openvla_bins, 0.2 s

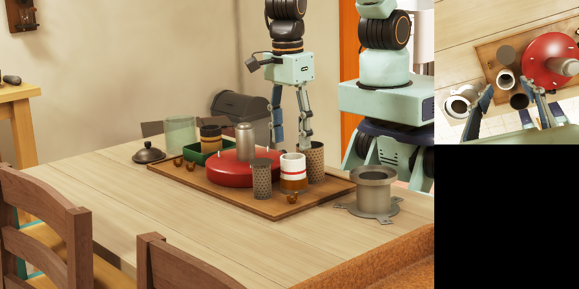R 157 -16 1468, 7 95 29, -59 -20 78, 72. Base. Camera 547, -7 -96 -29

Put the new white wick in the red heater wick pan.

129 136 128 128 128 128 133 128 128 128
